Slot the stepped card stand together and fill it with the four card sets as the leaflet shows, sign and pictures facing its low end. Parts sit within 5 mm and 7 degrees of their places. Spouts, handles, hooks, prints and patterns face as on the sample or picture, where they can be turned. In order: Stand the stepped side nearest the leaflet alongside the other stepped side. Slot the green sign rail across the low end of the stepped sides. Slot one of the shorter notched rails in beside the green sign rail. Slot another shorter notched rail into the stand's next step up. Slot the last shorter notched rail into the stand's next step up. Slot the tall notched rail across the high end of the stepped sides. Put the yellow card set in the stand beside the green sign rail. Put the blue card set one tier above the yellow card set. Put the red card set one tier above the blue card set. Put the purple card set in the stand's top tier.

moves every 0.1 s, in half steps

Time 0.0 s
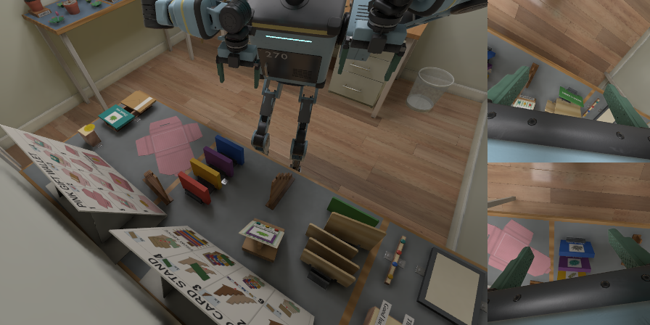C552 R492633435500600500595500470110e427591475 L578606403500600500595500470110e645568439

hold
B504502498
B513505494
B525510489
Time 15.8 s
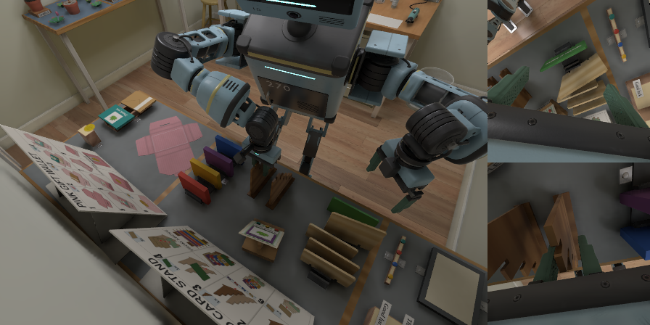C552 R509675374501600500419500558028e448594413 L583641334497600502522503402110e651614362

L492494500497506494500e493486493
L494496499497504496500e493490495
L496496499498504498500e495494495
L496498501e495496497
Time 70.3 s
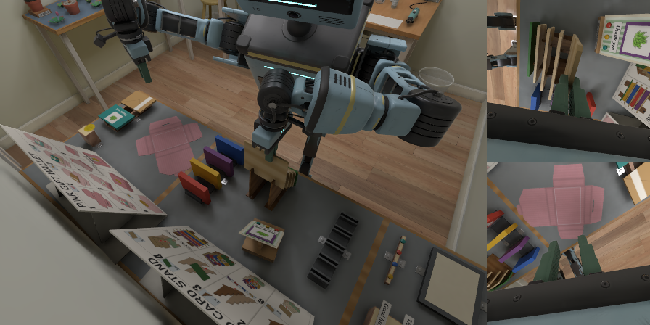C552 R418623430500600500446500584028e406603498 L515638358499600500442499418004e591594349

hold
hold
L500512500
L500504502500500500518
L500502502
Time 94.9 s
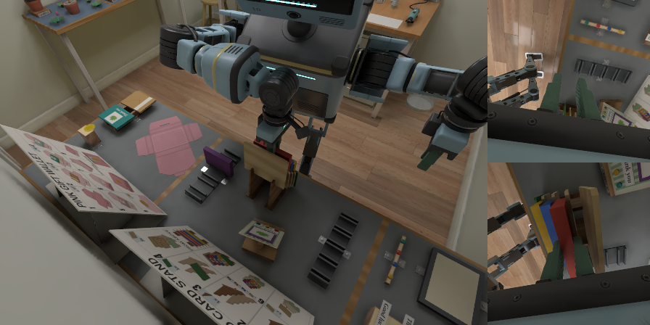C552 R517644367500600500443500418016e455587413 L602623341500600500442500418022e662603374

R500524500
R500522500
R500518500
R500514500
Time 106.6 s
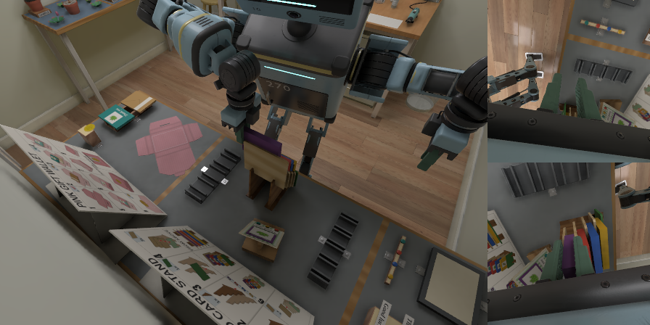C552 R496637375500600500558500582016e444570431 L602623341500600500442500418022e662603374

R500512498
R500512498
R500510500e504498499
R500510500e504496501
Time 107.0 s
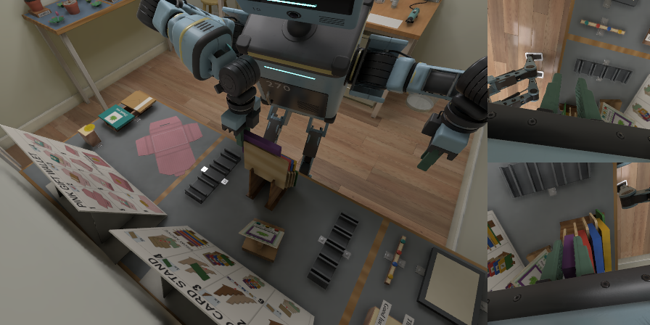C552 R496640375500600500558500582016e444570430 L602623340500600500442500418022e662603374

R500510500e502498500
R500510500e502500498
R500512498e502500498
R500512498e502500500
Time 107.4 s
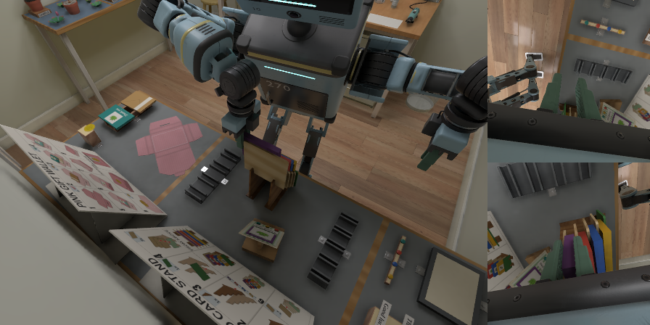C552 R496642375500600500557500582016e445570430 L602623341500600500442500418022e662603374

R500510500
R498510502
R498510500
R500510500
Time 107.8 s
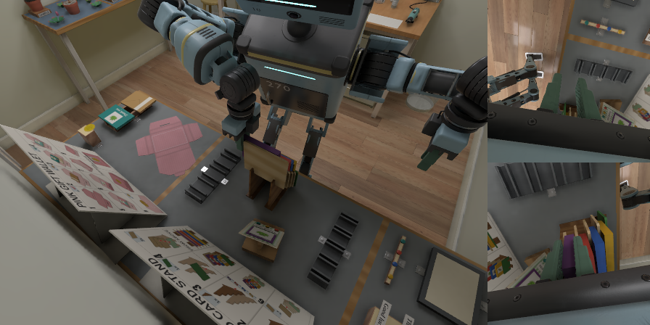C552 R495645375500600500557500582016e444571430 L602623341500600500442500418022e662603374

R502512500e504496499
R502512500e506496499
R500510500e504498499
R500510500e500500500
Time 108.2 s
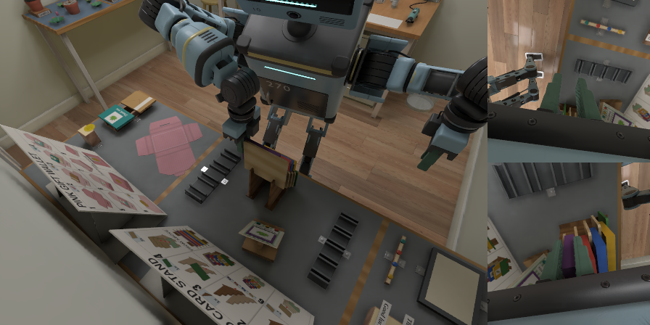C552 R496647375500600500558500582016e445570429 L602623341500600500442500418022e662603374

R500510500e502500498
Re502498500
hold
hold
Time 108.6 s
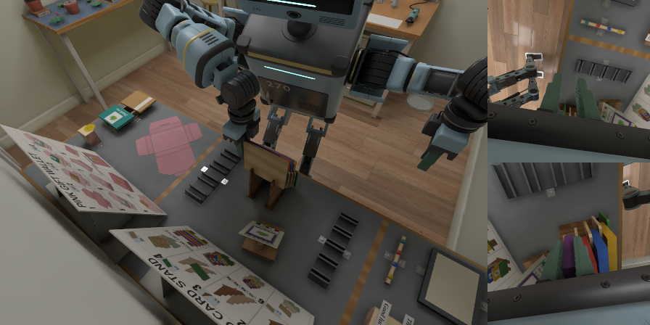C552 R495648375500600500557500582016e446570429 L602623340500600500442500418022e662603374

R500500500500500500514
hold
hold
hold
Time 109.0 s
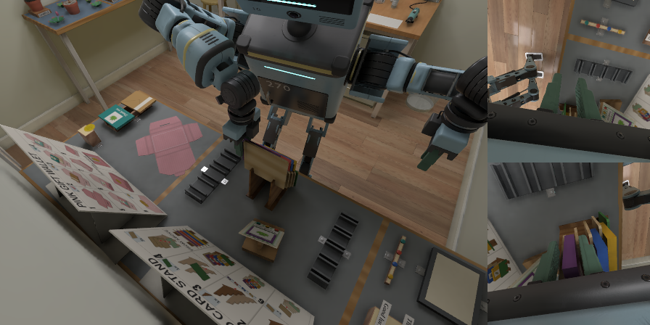C552 R496648375500600500557500582030e446570429 L602623341500600500442500418022e662603374

hold
R494500503
R487500509
R482500500
R478500484
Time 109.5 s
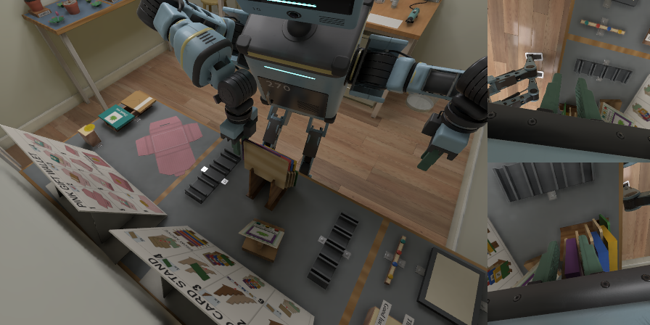C552 R493648375500600500557500582030e444570430 L602623341500600500442500418022e662603374

R488500478
R502500481
R513500485
R516500489
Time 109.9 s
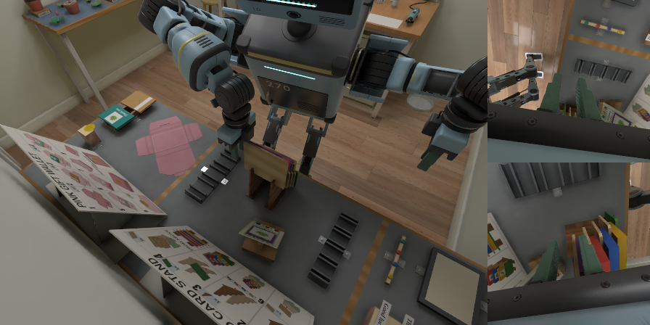C552 R493648371500600500557500582030e445572428 L602623341500600500442500418022e662603374

R516500489
R514500489
R511500494
hold
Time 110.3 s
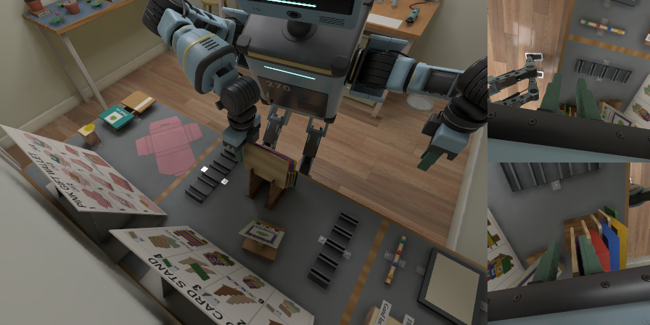C552 R496648369500600500557500582030e448572426 L602623340500600500442500418022e662603374

hold
R498500500
R489498506
R480494514
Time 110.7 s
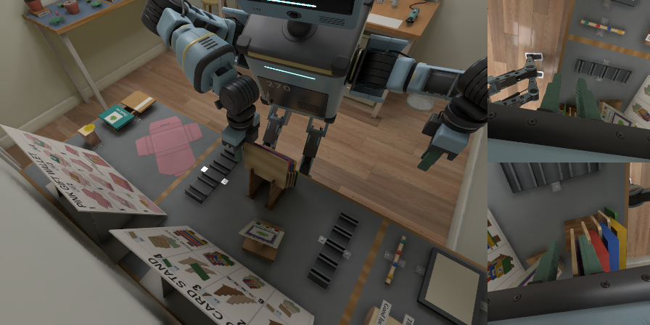C552 R494648370500600500557500582030e447572426 L602623340500600500442500418022e662603374

R478486523
R481478530500500500540
R499460537
R519444543
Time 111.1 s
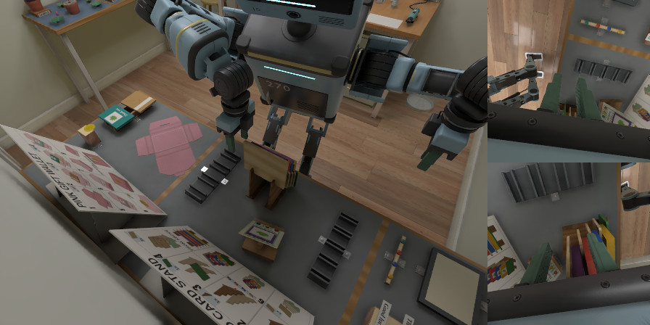C552 R493641377500600500557500582060e443568433 L602623340500600500442500418022e662603374

R529440545
R528444541e515460534
R520458531e518464527
R514474518e514478518
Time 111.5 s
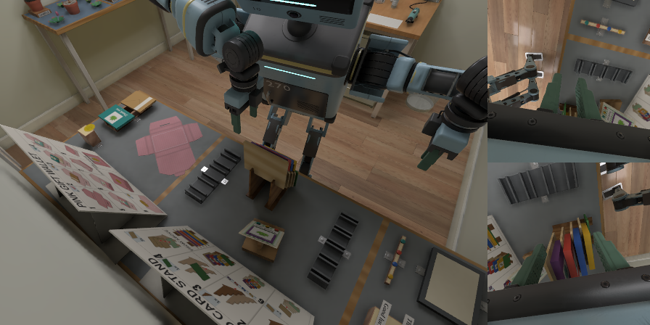C552 R498630385500600500558500582070e446560440 L602623341500600500442500418022e662603374

R505490507
R500498502
hold
hold
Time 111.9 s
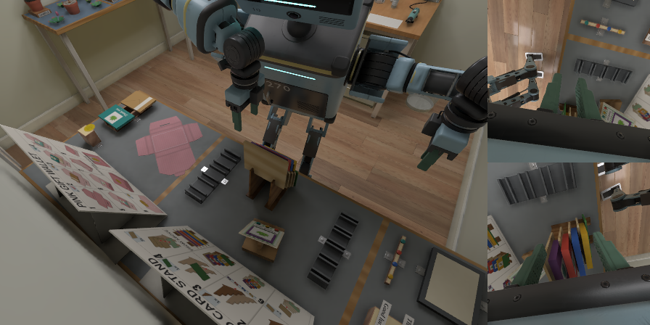C552 R498630386500600500558500582070e446559441 L602623341500600500442500418022e662603374

hold
hold
hold
hold
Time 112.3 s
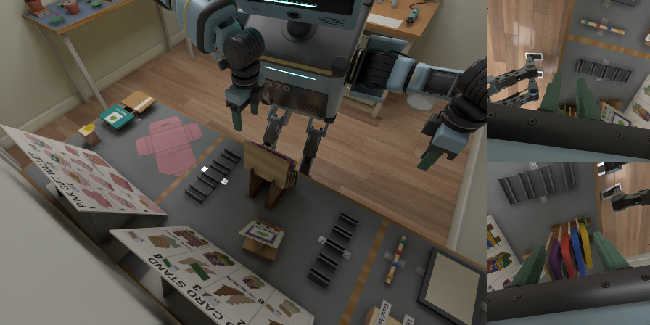C552 R498630386500600500558500582070e446559441 L602623341500600500442500418022e662603374

done
